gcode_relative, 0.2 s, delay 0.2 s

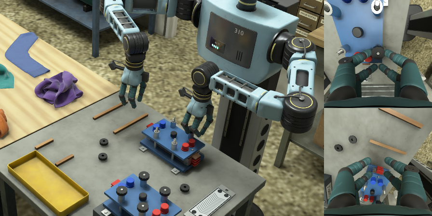R 423 -152 145, 0 0 -100, -94 -34 0, 27, tips 18 -22 131, 19 22 131, -19 22 131, -19 -21 131. L 347 78 111, 0 0 -100, -100 2 0, 23, tips 18 20 131, 19 -20 131, -19 -8 127, -19 9 128. Base. Camera 1442 819 1125, -63 -52 -58, -68 73 9

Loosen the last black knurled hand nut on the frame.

T1 G91 G1 X0.0 Y0.0 Z0.0 A0.0 B0.0 C0.0 S27.9
T2 G91 G1 X-4.7 Y-6.1 Z0.8 A0.0 B0.0 C26.1 S8.5
